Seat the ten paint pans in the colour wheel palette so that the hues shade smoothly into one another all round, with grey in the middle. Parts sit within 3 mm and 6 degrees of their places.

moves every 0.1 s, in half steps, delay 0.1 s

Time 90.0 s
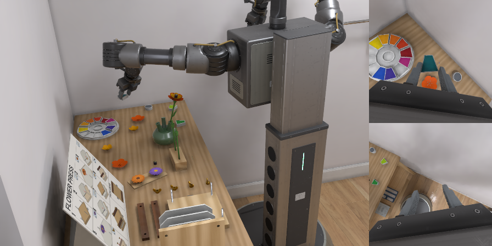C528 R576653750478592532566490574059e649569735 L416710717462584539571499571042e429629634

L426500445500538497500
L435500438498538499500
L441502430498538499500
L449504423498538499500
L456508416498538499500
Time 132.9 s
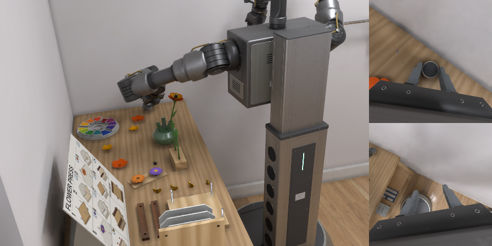C528 R576653750478592532566490574059e649568735 L441738741465579550582500558039e438671648

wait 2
L500484500
L499466502
L491444498499500502500
L485434490497500503500
L465440470496500505500
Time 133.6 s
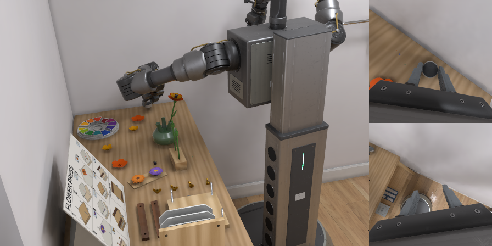C528 R576653750478592532566490574059e649568735 L440733741465579550582500557038e437668649

L443456452496500505500
L422476434496500505500
L411490425496500505500
L404498419498500506500
L404500419498500506500
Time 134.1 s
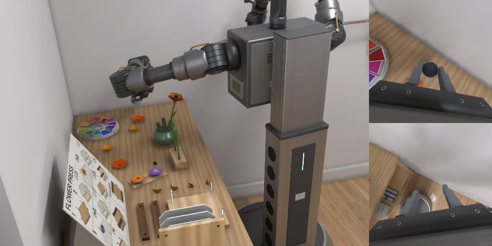C528 R576653750478592532566490574059e649568735 L426723729462579548582505557038e432660637

L405500420498500506500
L405498420496500505500
L404500419496500505500
L405500420496500505500
L408508420498500506500
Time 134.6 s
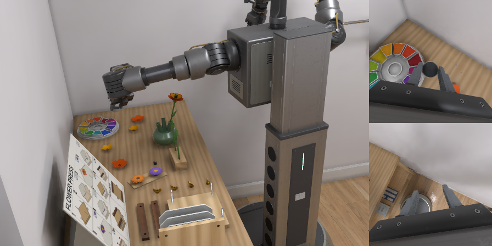C528 R576653750478592532566490574059e649568735 L402723709458579546581510557038e430652617

L411516425498500506500
L430526441498500506500
L449530458
L474528475497500503500
L488518490
